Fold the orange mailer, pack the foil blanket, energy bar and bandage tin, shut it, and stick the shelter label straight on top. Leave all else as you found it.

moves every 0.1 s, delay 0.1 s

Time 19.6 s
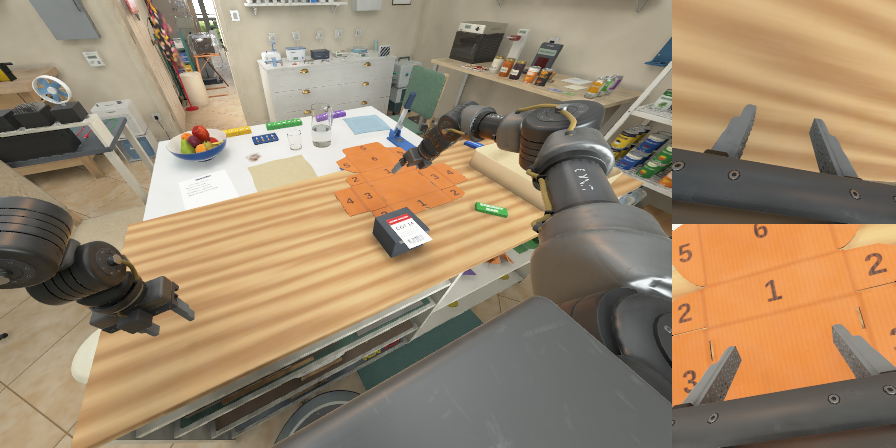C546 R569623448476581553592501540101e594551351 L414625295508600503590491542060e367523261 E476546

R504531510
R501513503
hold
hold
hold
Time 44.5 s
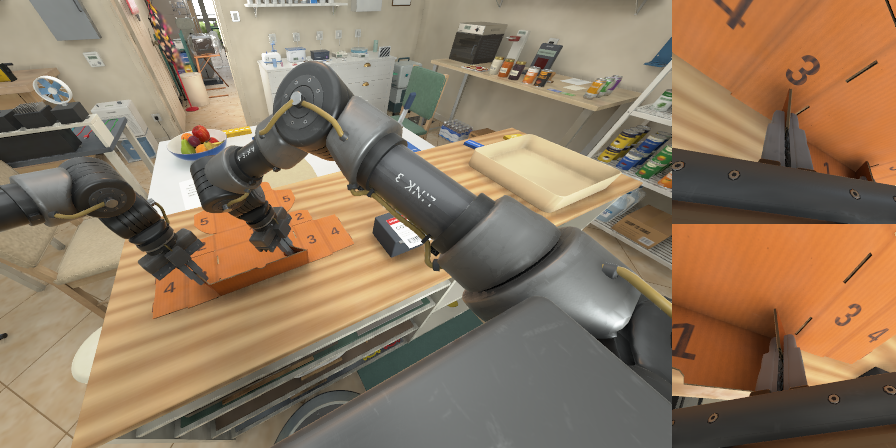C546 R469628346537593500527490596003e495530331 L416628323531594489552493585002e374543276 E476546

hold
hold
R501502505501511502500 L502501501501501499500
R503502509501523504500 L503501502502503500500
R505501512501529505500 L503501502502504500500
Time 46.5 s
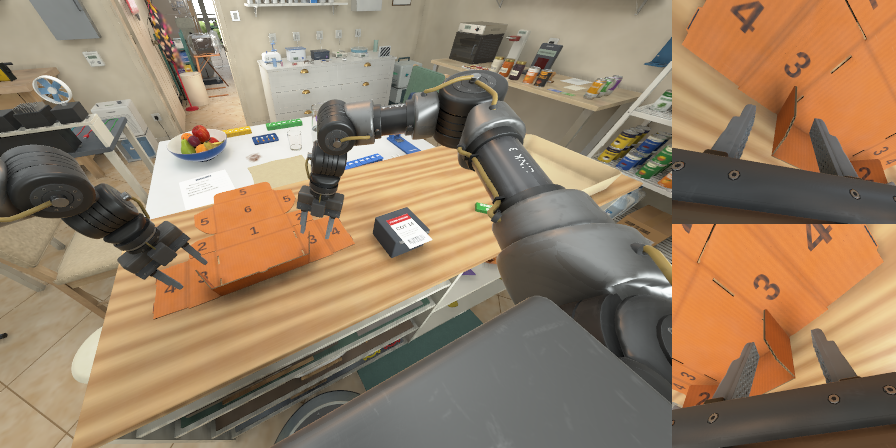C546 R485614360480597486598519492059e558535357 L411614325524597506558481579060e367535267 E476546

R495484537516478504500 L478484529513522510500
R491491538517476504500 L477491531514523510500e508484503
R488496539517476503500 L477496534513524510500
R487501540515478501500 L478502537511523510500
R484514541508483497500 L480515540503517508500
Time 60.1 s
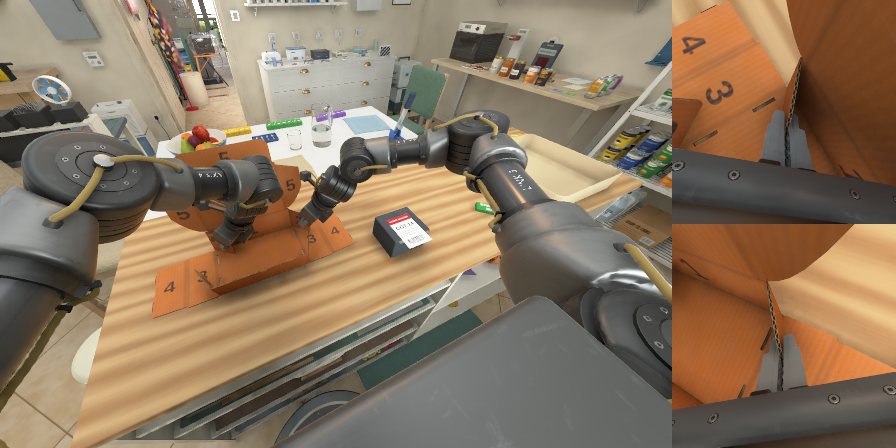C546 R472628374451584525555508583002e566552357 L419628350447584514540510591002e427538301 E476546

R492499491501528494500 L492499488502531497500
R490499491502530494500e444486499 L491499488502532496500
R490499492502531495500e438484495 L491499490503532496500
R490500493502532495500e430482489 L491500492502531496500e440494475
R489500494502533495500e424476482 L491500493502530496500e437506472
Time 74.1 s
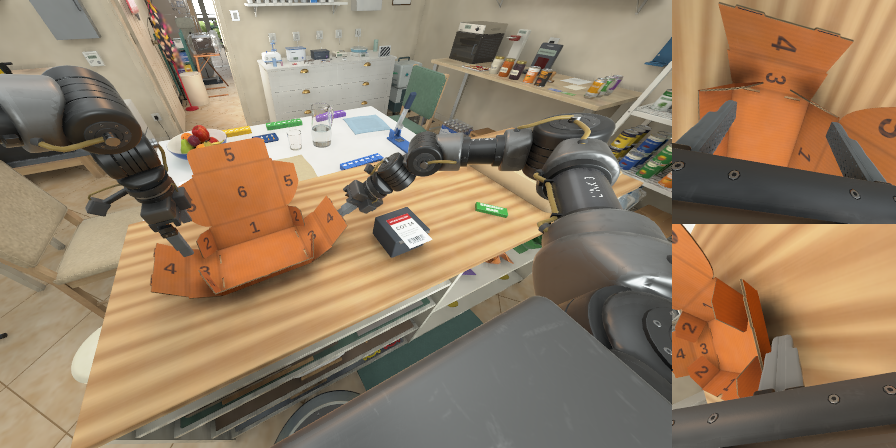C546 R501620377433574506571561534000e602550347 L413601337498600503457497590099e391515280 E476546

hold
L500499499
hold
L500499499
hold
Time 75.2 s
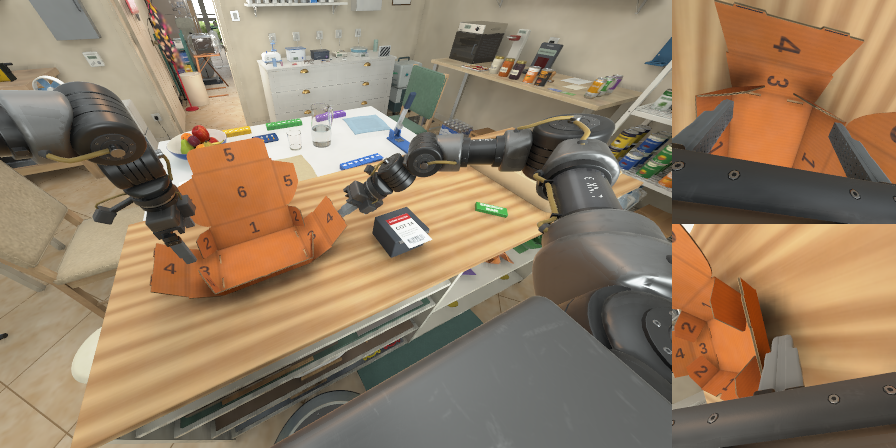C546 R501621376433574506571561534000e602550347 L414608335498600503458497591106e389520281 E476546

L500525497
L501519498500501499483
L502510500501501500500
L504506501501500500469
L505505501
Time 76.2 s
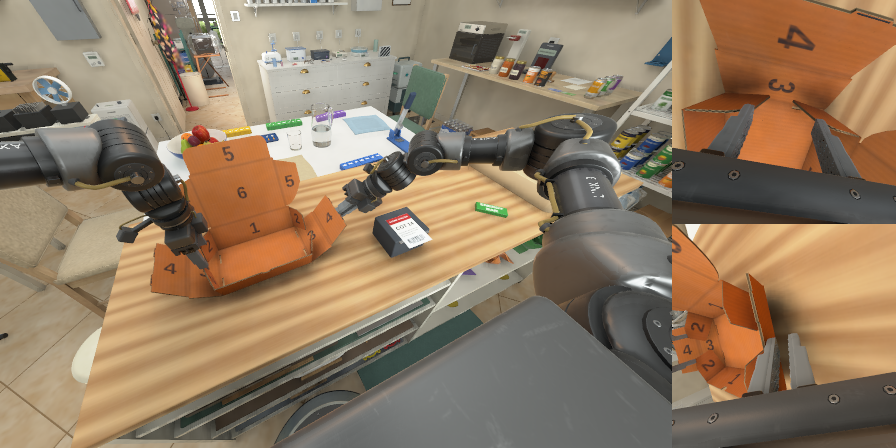C546 R498616374430572504569565533025e602549347 L416617336498600504458495591064e388526283 E476546

R481486491498500504500
R479489491498500504517 L502505501500500500493
R478494490498500504500 L503506501
R478499490499500503508 L504506501500500500489
R478502490499500502500 L504508501
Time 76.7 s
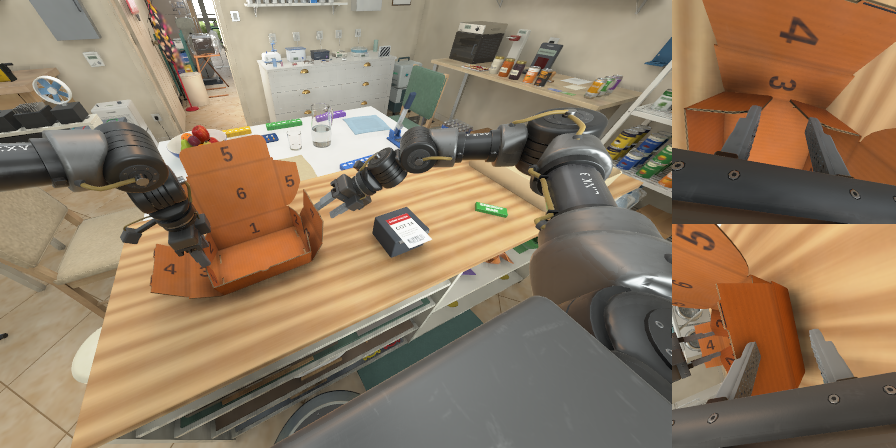C546 R488612370426567503565570531062e597549349 L417619336497600505458495591038e389527284 E476546

R477502490 L504507501500500499486
R478504490 L505509501
R478506489 L505509501499499499490
R479507490501500499500e479500508 L506510501498499499500e506504505
R479508491501500497500e477497508 L505509501497499499500
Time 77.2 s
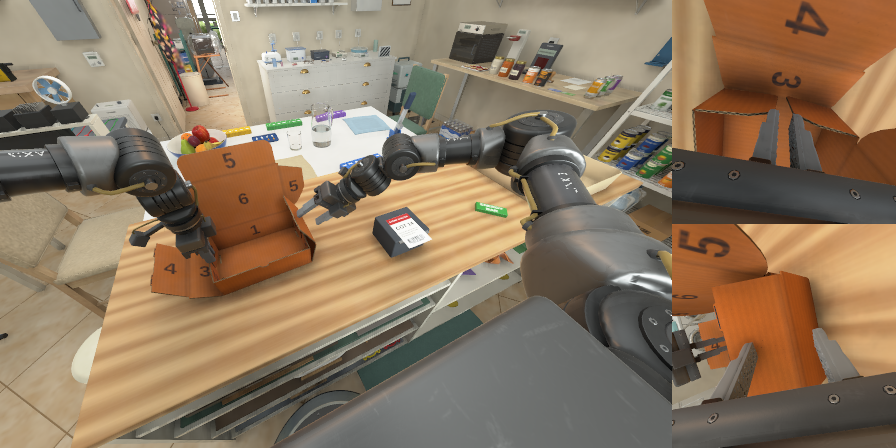C546 R477613364426567502564570531062e589550353 L419621336498600504457496590012e390528286 E476546

R479508491502500495500e471494509 L505510501497500498500
R480509492504500492500 L504511501497500498500
R485508495506500488500 L502511500
R491508498508500484500
R494506502510501482500 L499510499499500499500
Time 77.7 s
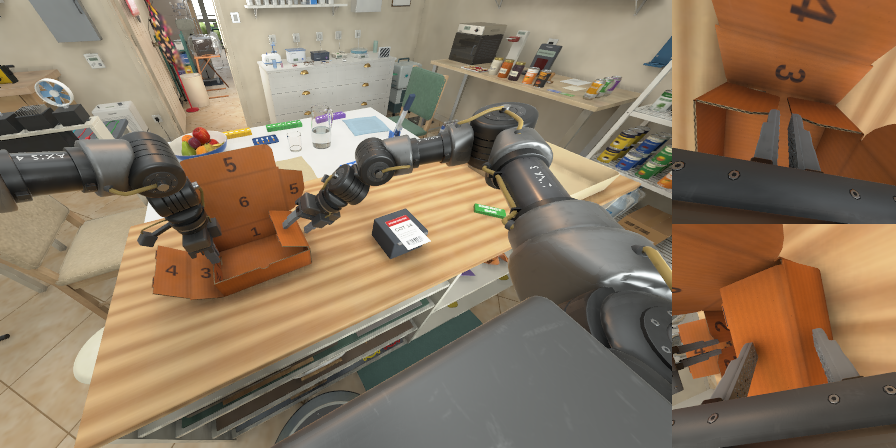C546 R469619361437577508574557536062e572546357 L420623337499600501456498590011e392530288 E476546

R495507504511501481496
R494509506512502482500
R494510507513502483491e448480496
R494513508513502483500e445483493
R494515508513501484493e445489491 L499510499
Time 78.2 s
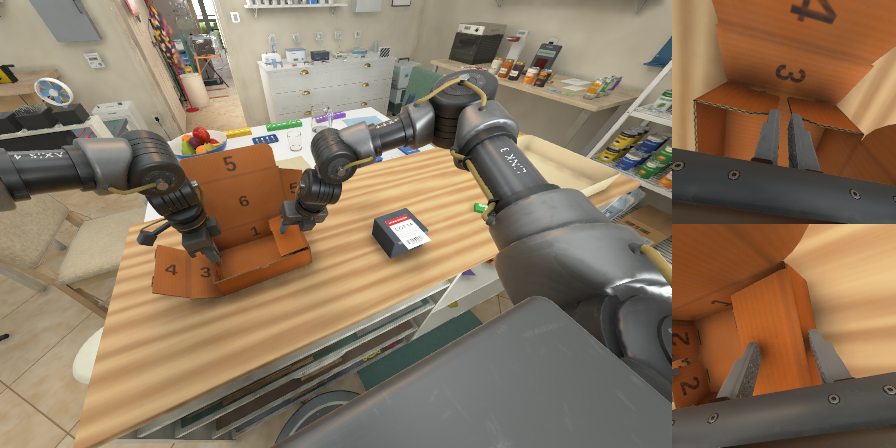C546 R467621362462588527587525542053e548535356 L420622337499600501456499590011e392529288 E476546

R494517508513501486500
R494520506512501488490
R496522506510500489500
R498523504508500491490
R503520506505500494486
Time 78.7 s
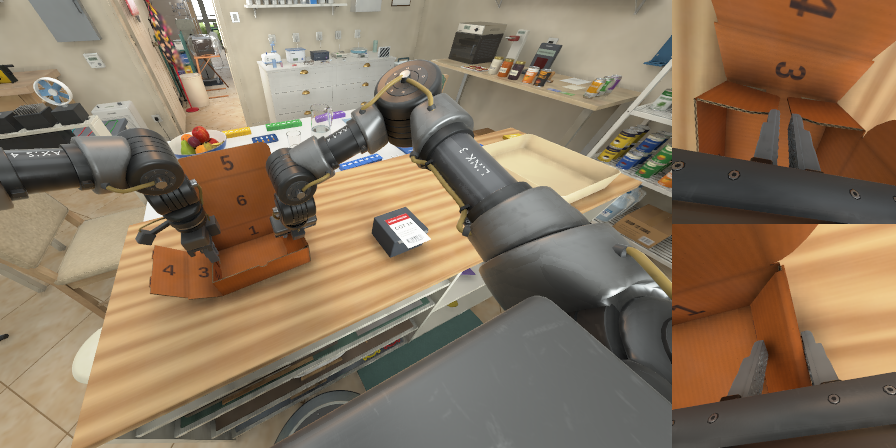C546 R467629365482587547590495543029e527535352 L420622337499600501456498590012e392529288 E476546

R508514507503500497490
R511511508501500497490
R512510508501501496490
R513509509501502496490
R514509509500502496490 L500510500
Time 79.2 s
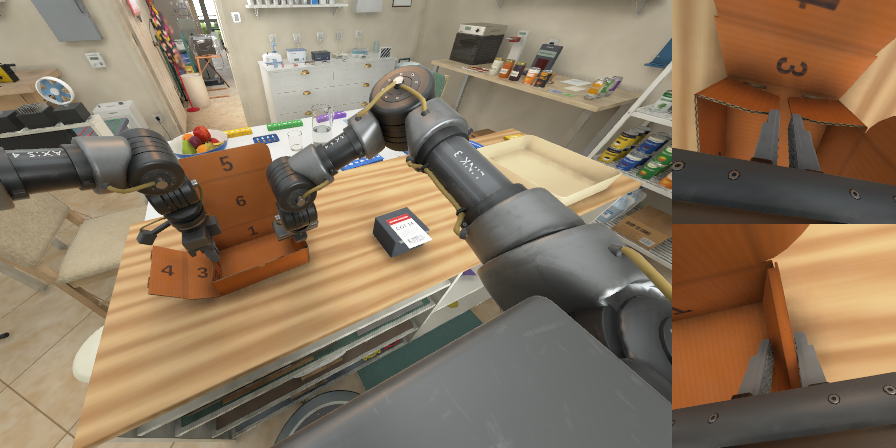C546 R468629366480586547589497545024e529536353 L421622338500600502457499590011e392529288 E476546

R514507509500502496490
R513507509500502496490
R510507507501502496490
R507507506501502496492 L499510500
R504506505500501496494
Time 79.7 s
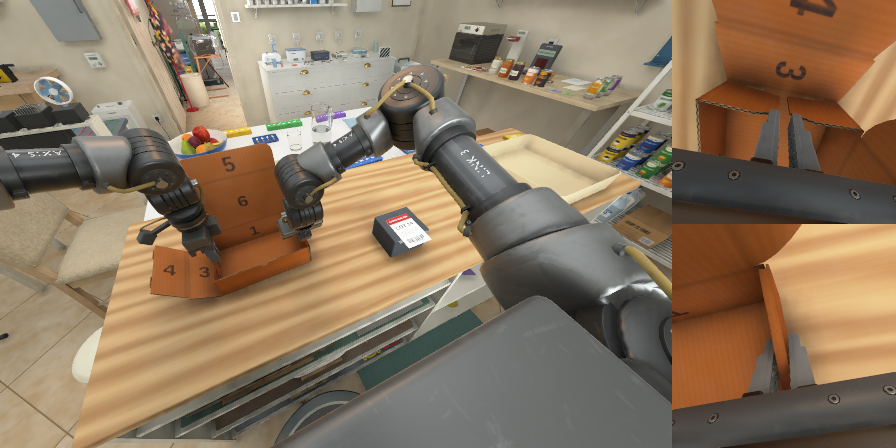C546 R470629367479586547590498544010e532536353 L421622337500600501456499590011e392529288 E476546

R503505505500501496495
R504505505500502496495 L499509500
R504505505500502496495
R504508505500502497507
R504511505
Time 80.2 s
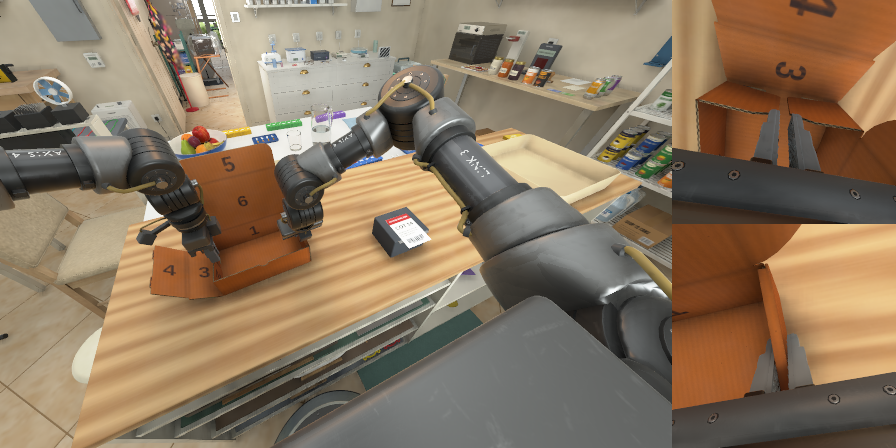C546 R470630367479586546589498545009e532536354 L421622338500600501456499590011e392529288 E476546

R503515504499502498500
R503519504499502499507
R503520504499501500500
R502518504499501500500
R502518504500501501500
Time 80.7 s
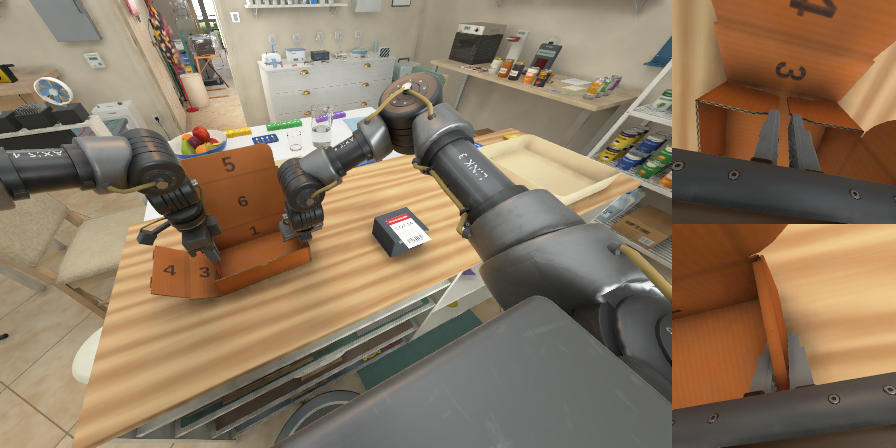C546 R470633367479587544590500544010e533539355 L421622338500600502456498590011e392529288 E476546

hold
hold
hold
R501513505503501501510 L498488500499501499507
R501511505503501501503 L495468499501504500504
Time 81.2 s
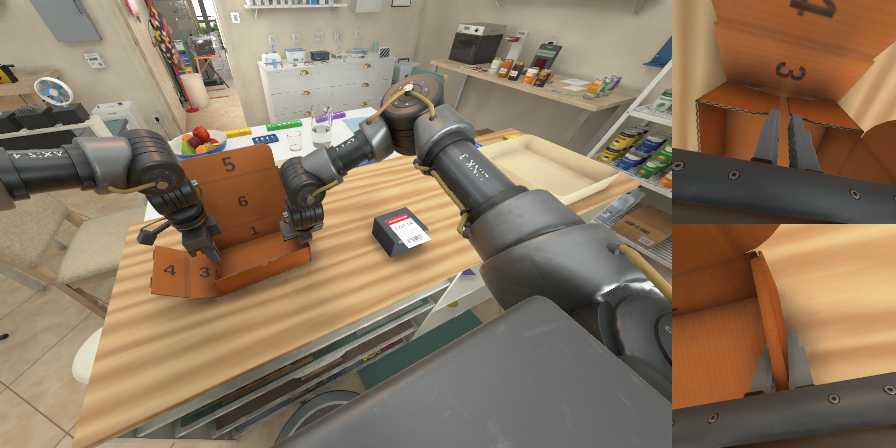C546 R471633366479588542590500544020e534539354 L421619337500600501457499590018e392528287 E476546

R501509505 L488456496508515501500
R501506506 L480457491514526502496
R500504505e497501499 L474463488519533502500e456472449
R500503505 L471471487521536503497e452482443
L470484486521538503500e448498439
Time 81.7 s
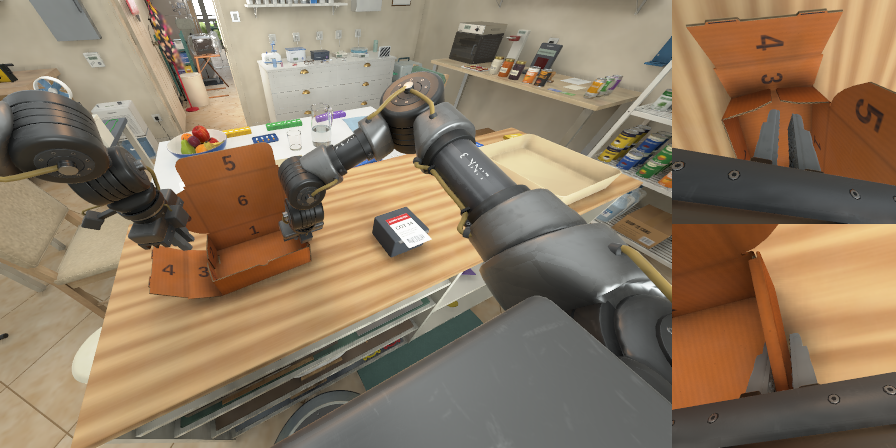C546 R471632367479588543590500544013e533537354 L410599331503596529505471595007e376514267 E476546

R500504504503500501487 L469496486521538503500e446516438
L467510485521538503500e446533435
L464521484522537503493e451545433
R501505503502500501500 L464528483522537503500
L468530485521535503500
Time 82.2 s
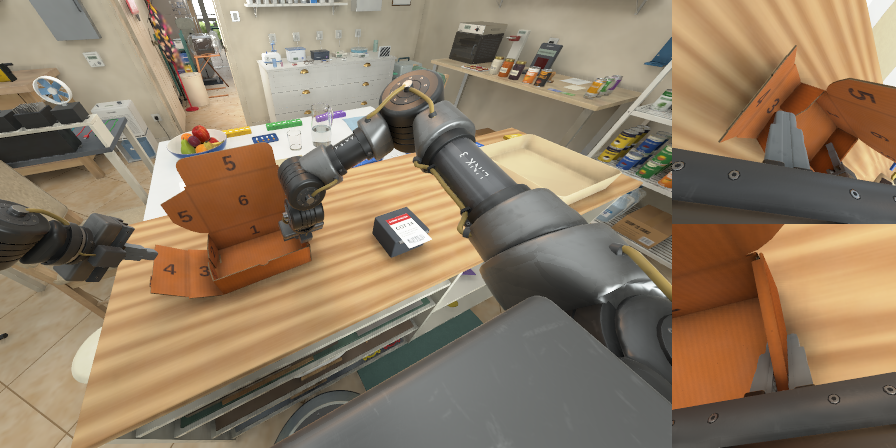C546 R471633367479588544590500544009e533537354 L393607322526580554560443556000e352531234 E476546

L484536492516527502500
L502538501510516501514
L513521507505508499500
L515498508503503497528
L516484508502500496500
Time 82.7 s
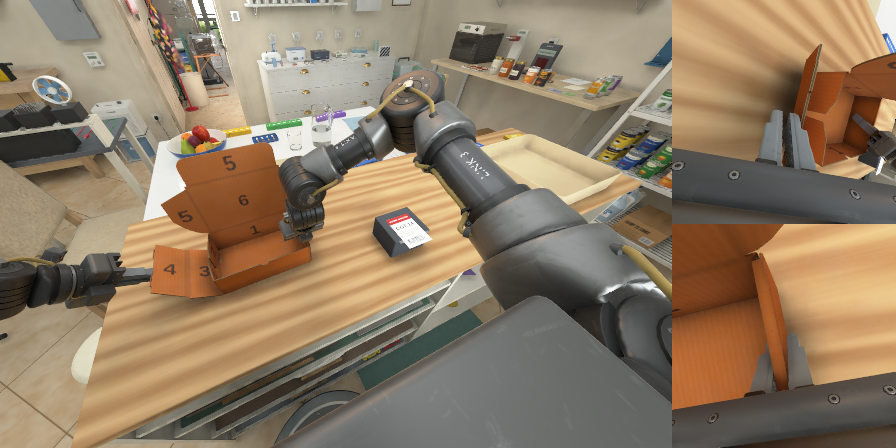C546 R471633367479588543590500544009e533537353 L394617323538572558569436534020e347544227 E476546

L517485509502500495523e502494506
L519489511502500496500
L520493511502500496515
L522496511501500497500
L521500511501500497505
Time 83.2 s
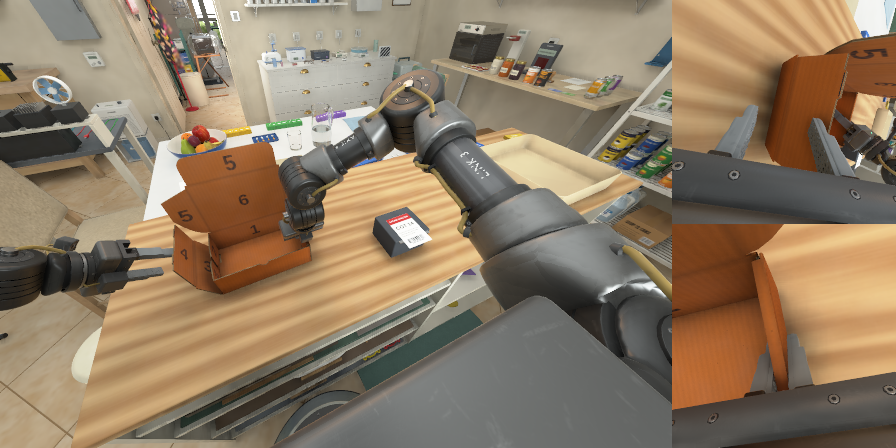C546 R471632367479588544590500543009e533537354 L404611328543567560564430532061e349542232 E476546

L521503511
L521504511
L521505511
L521506511
L520507511499500501500
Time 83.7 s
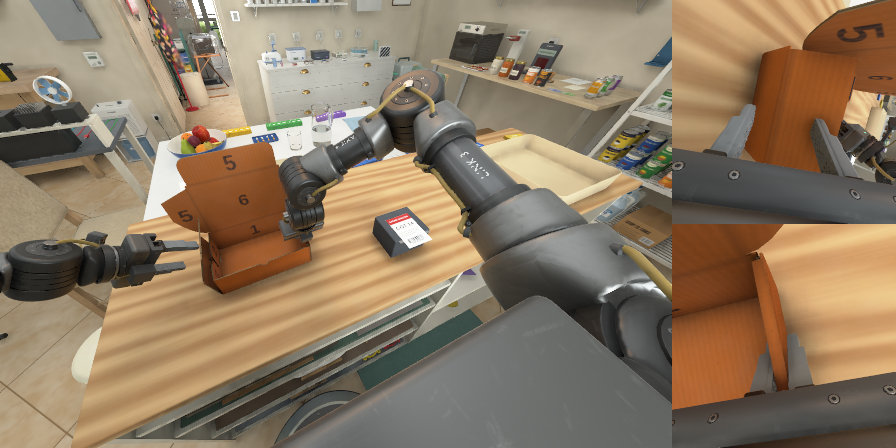C546 R471632367479588544590500544009e533537354 L414612333544566561563429532061e351544241 E476546

L520507511499500503500e511496525
L519508510497500505500
L518508510496500508500
L513507508494500512500
L508506506493499516500
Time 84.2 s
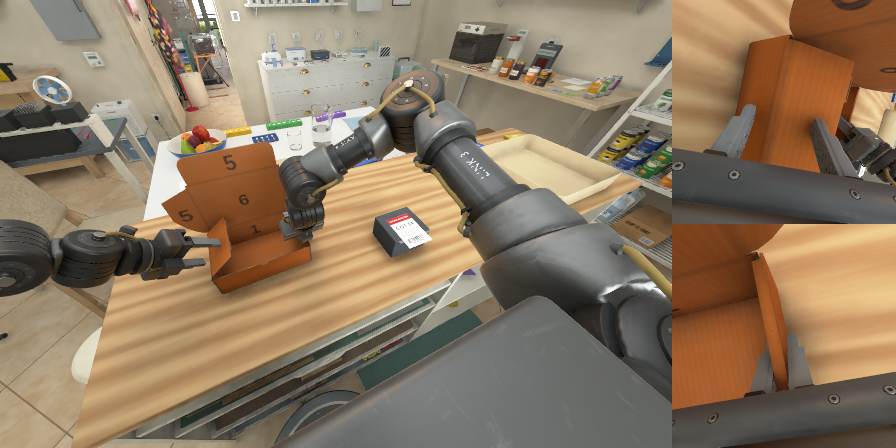C546 R471632367479588544590500543009e534537354 L423616337534575556572440536061e358540255 E476546

L503506505493499519500
L501507506493499520496
L499509507493498521500e539474538
L498511508494498521493e544477539
L498513509495498521500
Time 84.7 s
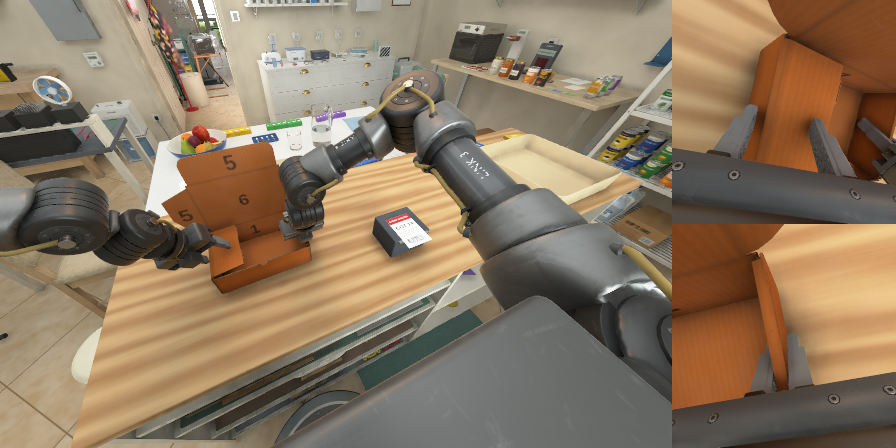C546 R471633367479588544590500543009e533537354 L423620340505588547586472543052e375528273 E476546

L498515509496498520493
L498517508497499518500
L499520507498500517491
L498522506498500515500
L498523504499500512490
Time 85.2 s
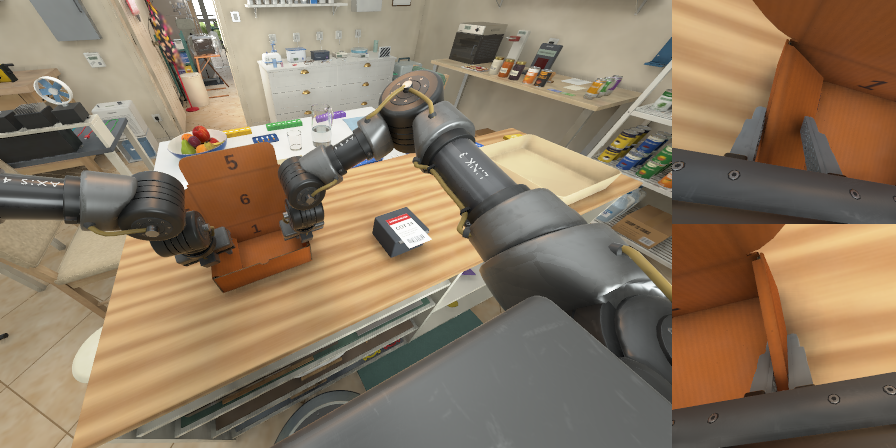C546 R471633368480588544591499543009e533537354 L421627342479588543589499545039e395527289 E476546

L494519500499500508490e512516511
L493514497499500504480e497516503
L492509497499500502500e493513500
L491508496498499502490
L491507496497498502490
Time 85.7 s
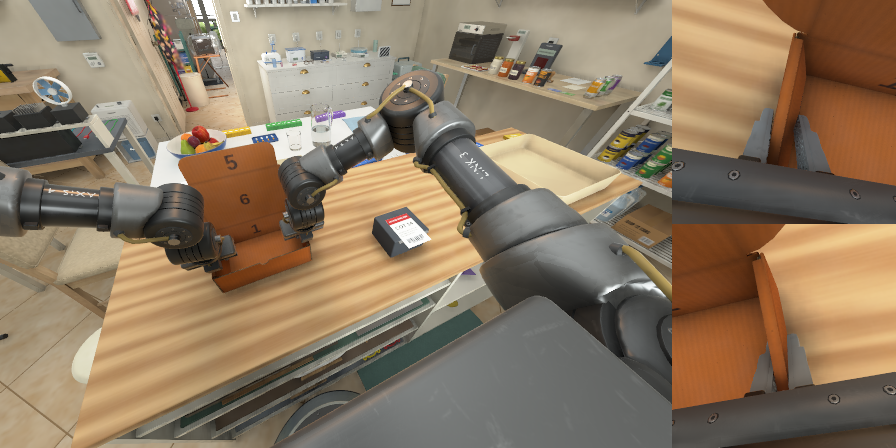C546 R471633367479587544590500543009e533537354 L418630341474586544590504544022e394531289 E476546

L490506496497498502490
L490505497498498501490
R499505501 L490504497498499501490
L492504498498498502491
L494504499498499503492
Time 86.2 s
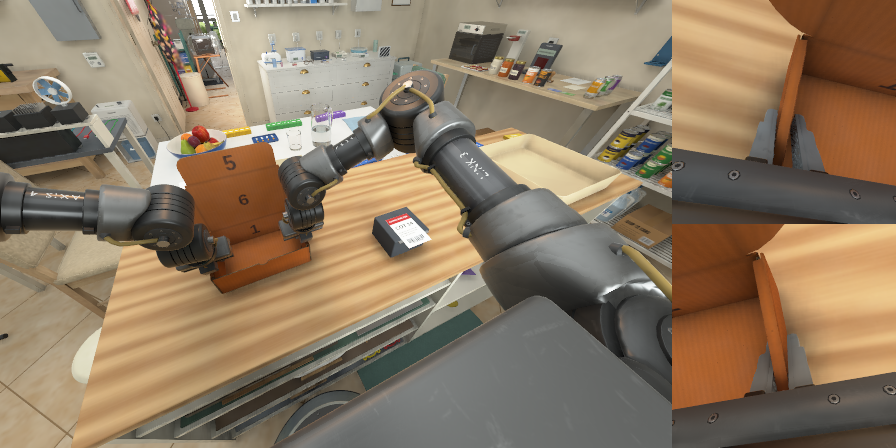C546 R471633367479587544590500543009e533537354 L417629340476586545590502544013e392531288 E476546

L495504499498499503492
L496505500498499502494
L497504500498498502495
L497504500498498502495
L497504500498498502495
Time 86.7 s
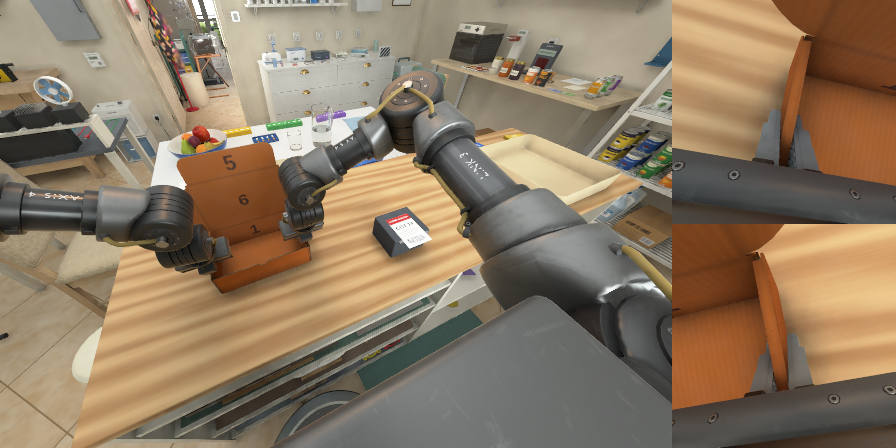C546 R471633367479587544590500543009e533537354 L417629340476586545590503544009e392531288 E476546

hold
hold
L497508500498498502507
L497512500498498501500
L497516501499498500500
L498519501499498499507
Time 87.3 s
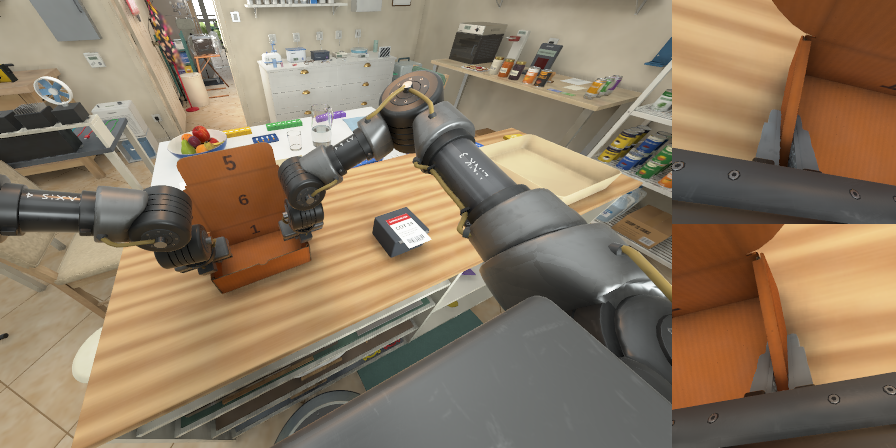C546 R470633367479587544590500543009e533538354 L417630341476586545590502544010e391533288 E476546

L498518501
L498517501500498499500
L498516501
hold
L497514502503499501500
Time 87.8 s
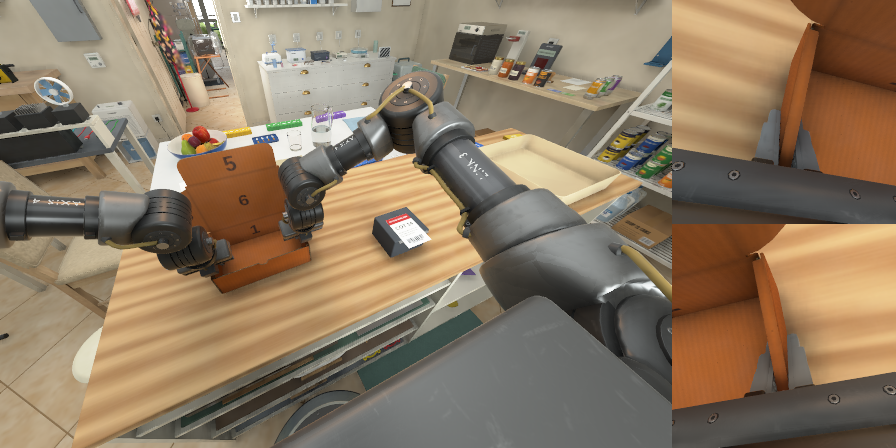C546 R470633367479587544590500543009e533538354 L417633340479588543590500544010e389534288 E476546

hold
hold
hold
E507500
E529500
E561500
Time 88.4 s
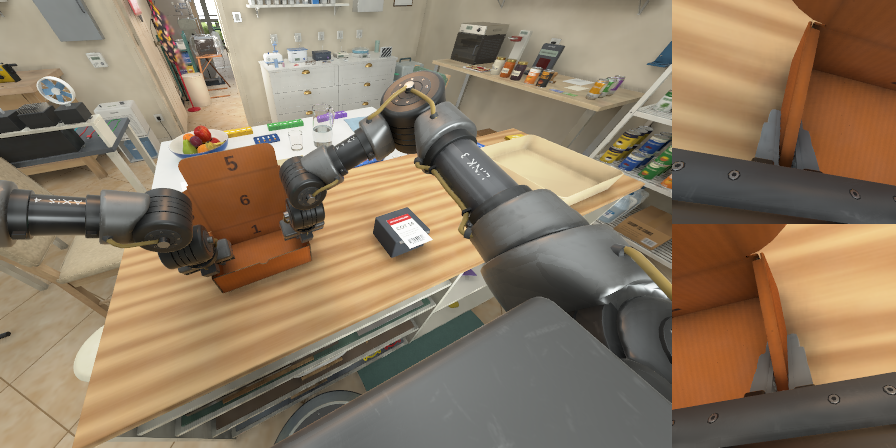C546 R475633368480587544592500540009e537538353 L421633343481588543591500541010e391534291 E478546

E594500
E621500
E636500
E638500
E626500
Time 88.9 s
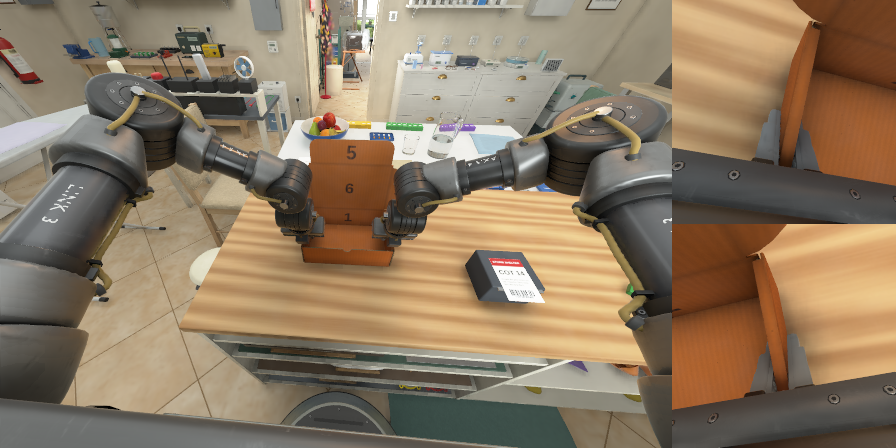C546 R558633359509587548598500480009e600538311 L499633369509588546598500482010e445534344 E513546

E601500
E566500
hold
hold
hold
